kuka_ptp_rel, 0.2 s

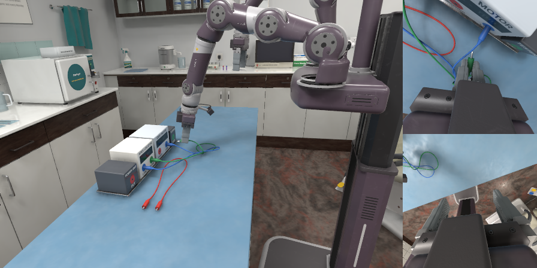R joints -8 7 15 115 -1 39 9, 394 -144 332, 6 0 -100, 0 -100 0, 94. L joints -6 70 -6 94 -14 10 47, 544 146 72, 20 2 -98, 45 -89 8, 12. Torso joints 876. Base. Camera 86 1001 482, 38 -85 -37, -92 -39 -4

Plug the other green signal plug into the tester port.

L: PTP_REL {A1 -2.76, A2 2.96, A3 -1.23, A4 -5.18, A5 8.47, A6 2.80, A7 -12.89}
L: GRIP(0.0)
